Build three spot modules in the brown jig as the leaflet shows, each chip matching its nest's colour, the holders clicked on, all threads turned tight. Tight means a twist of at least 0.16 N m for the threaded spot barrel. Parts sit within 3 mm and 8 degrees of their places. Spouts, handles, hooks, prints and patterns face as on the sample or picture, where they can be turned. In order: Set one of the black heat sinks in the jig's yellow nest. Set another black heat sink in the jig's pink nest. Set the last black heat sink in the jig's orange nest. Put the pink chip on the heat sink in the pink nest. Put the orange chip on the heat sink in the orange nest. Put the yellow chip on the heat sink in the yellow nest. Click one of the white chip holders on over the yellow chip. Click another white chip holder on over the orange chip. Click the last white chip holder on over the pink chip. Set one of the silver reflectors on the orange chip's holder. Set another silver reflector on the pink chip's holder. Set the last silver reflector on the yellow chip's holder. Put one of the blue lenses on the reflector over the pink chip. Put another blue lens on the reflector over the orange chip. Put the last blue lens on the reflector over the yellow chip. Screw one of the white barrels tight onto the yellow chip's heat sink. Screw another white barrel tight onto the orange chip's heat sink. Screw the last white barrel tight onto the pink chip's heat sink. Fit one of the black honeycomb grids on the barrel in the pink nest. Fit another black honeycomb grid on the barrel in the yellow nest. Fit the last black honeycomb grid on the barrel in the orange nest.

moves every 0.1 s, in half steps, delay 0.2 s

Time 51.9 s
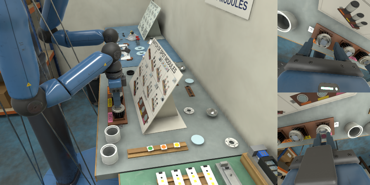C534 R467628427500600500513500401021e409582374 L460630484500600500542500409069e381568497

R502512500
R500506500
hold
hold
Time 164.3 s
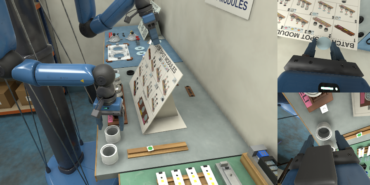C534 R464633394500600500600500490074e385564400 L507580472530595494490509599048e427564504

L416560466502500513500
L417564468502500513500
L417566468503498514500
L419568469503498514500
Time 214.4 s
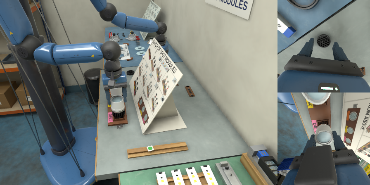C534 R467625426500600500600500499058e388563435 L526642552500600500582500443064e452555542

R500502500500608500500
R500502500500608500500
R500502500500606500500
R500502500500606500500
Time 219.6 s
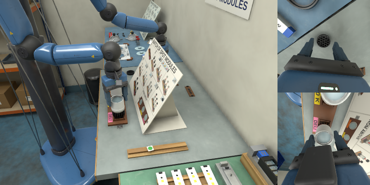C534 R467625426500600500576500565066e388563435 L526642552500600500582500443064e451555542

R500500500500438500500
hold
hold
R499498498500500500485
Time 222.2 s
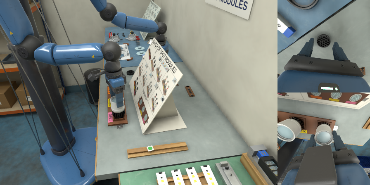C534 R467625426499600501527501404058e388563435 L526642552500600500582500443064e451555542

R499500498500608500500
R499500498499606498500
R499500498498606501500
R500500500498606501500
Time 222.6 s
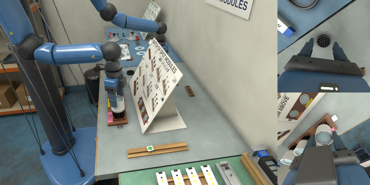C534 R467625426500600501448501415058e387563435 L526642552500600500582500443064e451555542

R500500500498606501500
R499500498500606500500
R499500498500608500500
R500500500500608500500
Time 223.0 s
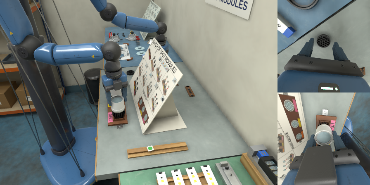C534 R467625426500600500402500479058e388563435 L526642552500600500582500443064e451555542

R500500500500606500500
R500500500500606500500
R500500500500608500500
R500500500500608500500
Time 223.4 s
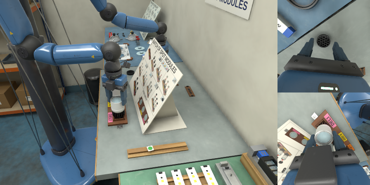C534 R467625426500600500418500557058e388563435 L526642552500600500582500443064e451555542

R500500500500598500510
R500500500500560500508
R500500500500522500500
hold
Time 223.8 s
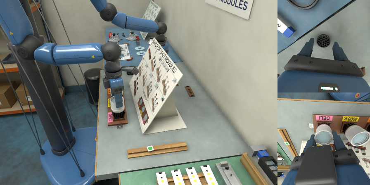C534 R467626426500600500479500598058e388563435 L526642552500600500582500443064e451555542

hold
hold
R498500501500492500500
R498500501500456500500
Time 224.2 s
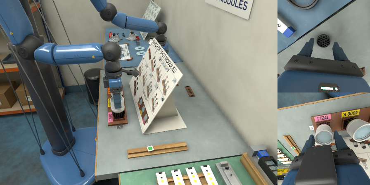C534 R467626426500600500483500599066e388563435 L526642552500600500582500443064e451555542

R500500500500416500500
R500498500500400500500
R500498500500398500500
R500500500500396500500
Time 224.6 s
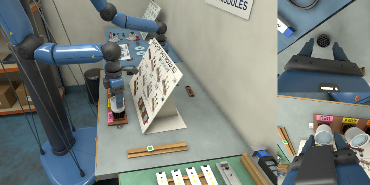C534 R467626426500600500443500582066e388563435 L526642552500600500582500443064e451555542

R500500500502396499500
R500500500502396499500
R499500498500396500500
R500500500500398500500
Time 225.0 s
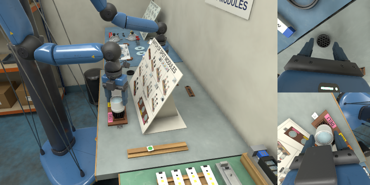C534 R467626426500600500402500517066e388563435 L526642552500600500582500443064e451555542

R500500500500404500500
R500498500500440500500
R498498501500480500500
hold
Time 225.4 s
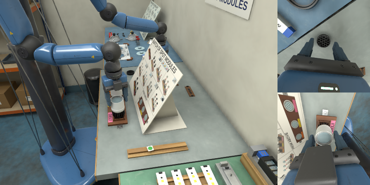C534 R467626426500600500415500448066e388563435 L526642552500600500582500443064e451555542

R500500500500500500485
hold
hold
hold
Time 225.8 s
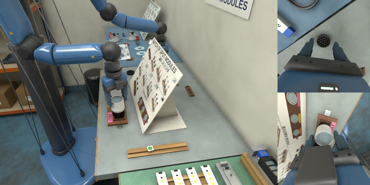C534 R467626426500600500417500444066e388563435 L526642552500600500582500443064e451555542

hold
hold
R500500500500506500500
R500500500500538500500
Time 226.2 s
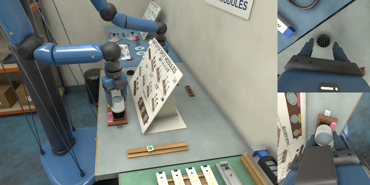C534 R467626426500600500417500444058e388563435 L526642552500600500582500443064e451555542

R500500500500570500500
R500500500500582500500
R500500500500586500500
R500500500500586500500
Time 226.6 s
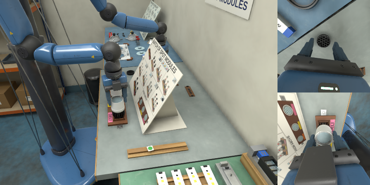C534 R467626426500600500401500485058e388563435 L526642552500600500582500443064e451555542

R500500500500586500500
R500500500500586500500
R500500500500586500500
R500500500500588500500
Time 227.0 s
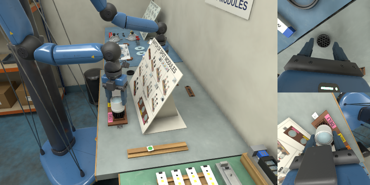C534 R467626426500600500413500549058e388563435 L526642552500600500582500443064e451555542

R500500500500584500500
R500500500499556498500
R500500500500528500500
hold
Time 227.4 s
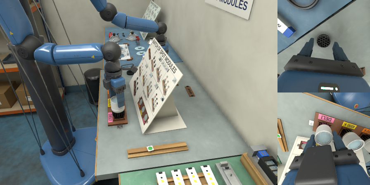C534 R467626426500600500450500587059e387563435 L526642552500600500582500443064e451555542

hold
R500500500500504500512 L500508500
L497518499
L497520499
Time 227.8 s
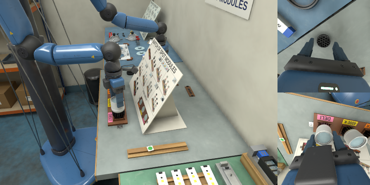C534 R467626426500600500453500588058e388563435 L526643552500600500582500443064e452555542

L500518500
hold
L500502500
hold
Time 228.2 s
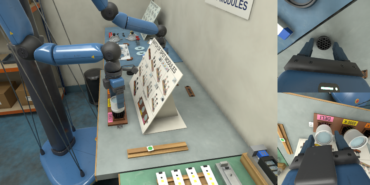C534 R467626426500600500454500589070e388563435 L526646552500600500582500443064e454554542

L500500500500500500474
hold
hold
hold
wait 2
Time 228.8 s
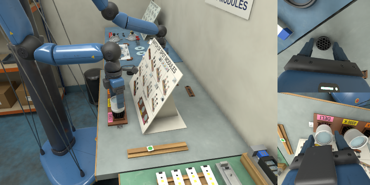C534 R467626426500600500455500589070e388563435 L526647552500600500582500443053e454554542

R500496500
R500486500
R499472498
R497454495
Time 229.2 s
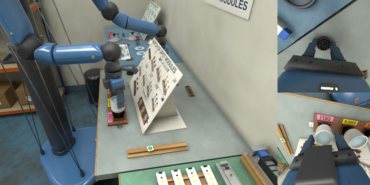C534 R467625426500600500455500589070e388563435 L526647552500600500582500443048e454554542

R494440487
R483450462
R472468436 L498498501
R465484417 L497486499
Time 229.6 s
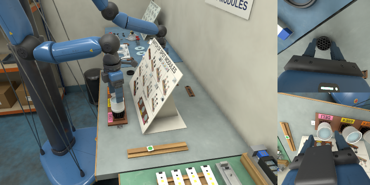C534 R466614424500600500455500589070e387564434 L526647552500600500582500443048e454554542

R461494410 L499470498
R462500416 L495446494499500498500
R469502430 L489424488498500496500
R480502452 L479412481497500495500
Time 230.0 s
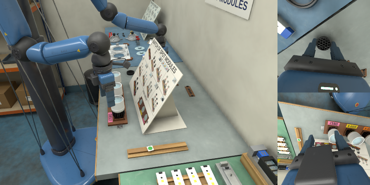C534 R458611406500600501455499589070e384564432 L525642551500600500582500443048e449556542

R487500471 L473406473496500493500
R494500487 L469406469496500491500
R498500496 L468406467494500492500
L467408465495498494500
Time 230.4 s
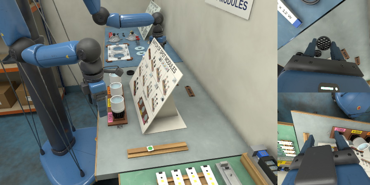C534 R454612396500600501455499589070e383564431 L521622547506600498582494443048e436561539

L468410463496500493500
L467414456496502491500
L465418448496502491500
L466424437496502491500
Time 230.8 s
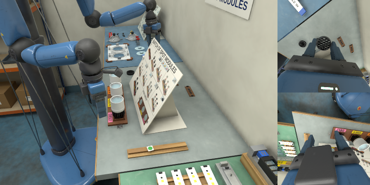C534 R454612396500600500455500589070e383564431 L513602539513599495582487444048e428563538

L468436427496504491500
L469452417496506493500
L468468409498508496500
L467484403499508498500
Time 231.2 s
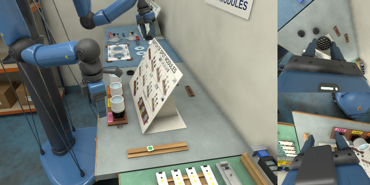C534 R454612396500600500455500589070e383564431 L506586524520598492579479442048e422564536

L468500400500508500500
L467512403502510504500
L465518404504512504500
L465524404504512504500
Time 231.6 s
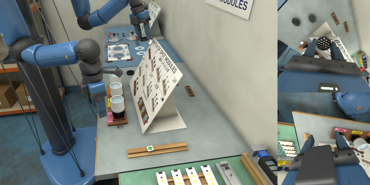C534 R454612396500600500455500589070e383564431 L499584503520598491575479438048e421564533

L466528405503512505500
L464530406504510507500
L462532407504510507500
L463532409504512507500
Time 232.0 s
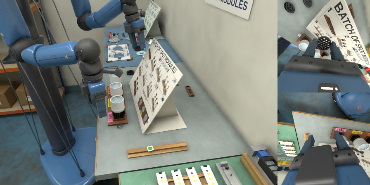C534 R454612396500600500455500589070e383564431 L491590482516599494570484430048e423564528

L463532409504512507500
L462532407504512507500
L461532410502512508500
L459532411501512506500
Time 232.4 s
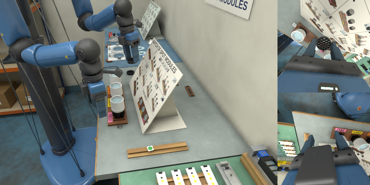C534 R454612396500600500455500589070e383564431 L483597462510599496565491424048e426562520

L459534411503510505500
L462538412504510507500
L464538415502512508500
L468538429501510506500
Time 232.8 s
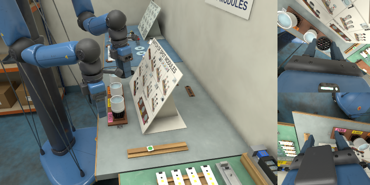C534 R454612396500600500455500589070e383564431 L474605442505600499558496419048e429558508

L476538443500508504500
L485530465499504503500
L495522485
L498512496
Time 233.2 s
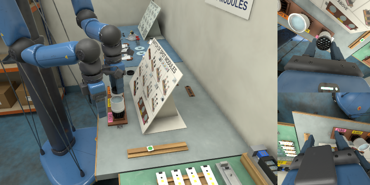C534 R454612396500600500455500589070e383564431 L467613427501600500553500415048e431554498

hold
hold
hold
hold
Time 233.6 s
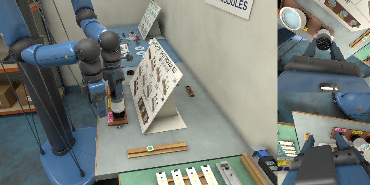C534 R454612396500600500455500589070e383564431 L467616426500600500553499415048e431554498

L500508500
L501516502
L501518502
L501518502
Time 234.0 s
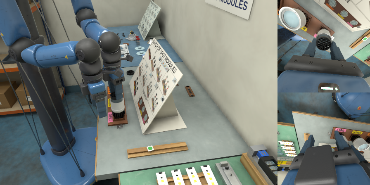C534 R454612396500600500455500589070e383564431 L467617426500600500553500415048e431554498

L500518500
L500516500
L500516500
L500516500
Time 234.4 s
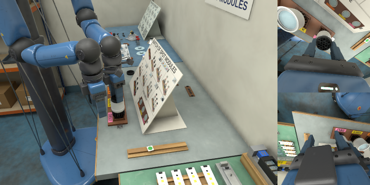C534 R454612396500600500455500589070e383564431 L467621427500600500553500415048e431553498

L500518500
hold
L501510502
L501502502
